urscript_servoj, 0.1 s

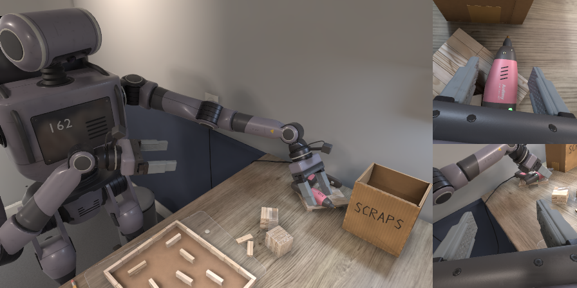R joints 44 10 -49 119 -139 53 17, 409 117 197, 38 90 -19, 90 -41 -12, 82. L joints 73 30 -41 27 -118 57 -25, 718 438 41, 63 -10 -77, -16 -99 -1, 68. Torso joints 382. Camera 968 -277 612, -60 63 -49, 72 69 0
servoj([0.7631, 0.1710, -0.8550, 2.0709, -2.4287, 0.9268, 0.2908]) # right
rq_move(33) # right
servoj([1.2738, 0.5229, -0.7071, 0.4674, -2.0570, 0.9882, -0.4299]) # left
rq_move(71) # left
set_torso([0.382])

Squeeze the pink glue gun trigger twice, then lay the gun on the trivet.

servoj([1.2751, 0.5221, -0.7088, 0.4663, -2.0588, 0.9890, -0.4303]) # left
